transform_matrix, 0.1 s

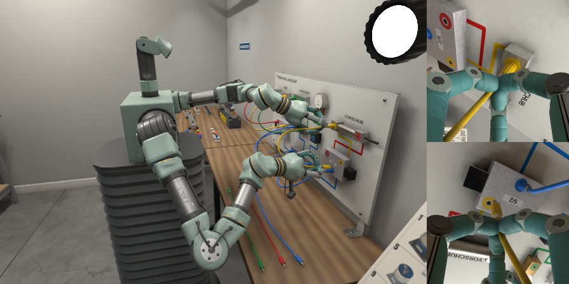R 572 -278 220, 98 13 -18, -11 99 9, 0, tips 0 -6 134, 8 4 133, -8 4 133. L 621 -209 340, 85 -25 -46, 50 63 60, 0, tips 0 8 135, 7 -3 133, -7 -3 134. Base. Camera 95 -955 610, 16 92 -35, 98 -18 -4
right matrix: -0.192 -0.111 0.975 0.572 0.067 0.990 0.126 -0.278 -0.979 0.089 -0.182 0.220; gripper: 0.000; thumb: 0.000 -0.006 0.134; index: 0.008 0.004 0.133; middle: -0.008 0.004 0.133
left matrix: -0.137 0.503 0.853 0.621 0.738 0.627 -0.251 -0.209 -0.661 0.595 -0.457 0.340; gripper: 0.000; thumb: 0.000 0.008 0.135; index: 0.007 -0.003 0.133; middle: -0.007 -0.003 0.134
base: 0.000 0.000 0.000

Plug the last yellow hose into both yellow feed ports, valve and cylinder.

right matrix: -0.090 -0.134 0.987 0.586 0.005 0.991 0.135 -0.275 -0.996 0.017 -0.088 0.225; gripper: 0.024; thumb: 0.000 0.016 0.113; index: -0.020 -0.012 0.102; middle: 0.019 -0.011 0.103
left matrix: -0.138 0.504 0.853 0.620 0.738 0.627 -0.251 -0.209 -0.660 0.595 -0.458 0.340; gripper: 0.025; thumb: 0.000 -0.014 0.113; index: -0.020 0.011 0.103; middle: 0.021 0.012 0.102
